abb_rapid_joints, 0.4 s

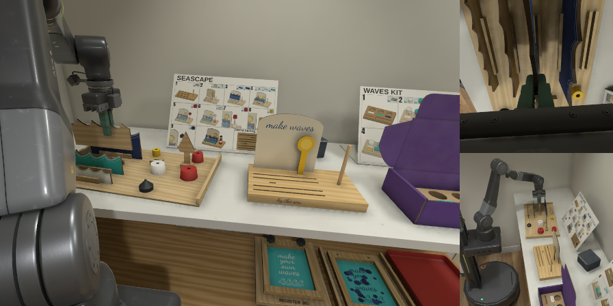R joints -30 35 79 0 65 123, 541 205 123, 1 0 -100, 100 -4 1, 5. Torso joints 442. Base. Camera -99 -218 377, 91 7 -41, 10 -99 5
MoveAbsJ [-30.3,35.3,79.2,-0.4,65.0,122.7], vmax, fine, tool0;
g_MoveTo 4.7;
Set_torso [442.3];
Set_base [0.0,0.0,0.0];

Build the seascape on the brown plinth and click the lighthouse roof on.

MoveAbsJ [-25.7,23.2,87.4,-0.2,69.4,96.4], vmax, fine, tool0;
g_MoveTo 0.0;
